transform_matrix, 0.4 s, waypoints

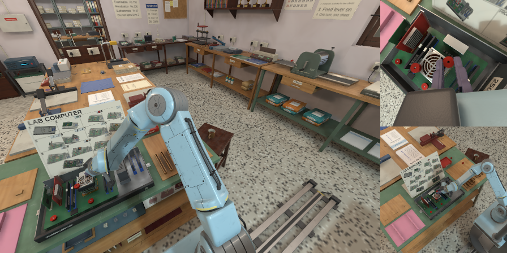R 583 312 105, 54 55 -64, 71 -70 -1, 18. Base. Camera 13 139 668, 67 -41 -62, -52 -85 0
matrix: 0.455 0.709 0.538 0.583 0.451 -0.705 0.548 0.312 0.768 -0.006 -0.640 0.105; gripper: 0.018
base: 0.000 0.000 0.000

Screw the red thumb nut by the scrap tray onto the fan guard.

matrix: 0.455 0.708 0.539 0.583 0.451 -0.706 0.547 0.312 0.768 -0.006 -0.640 0.098; gripper: 0.000
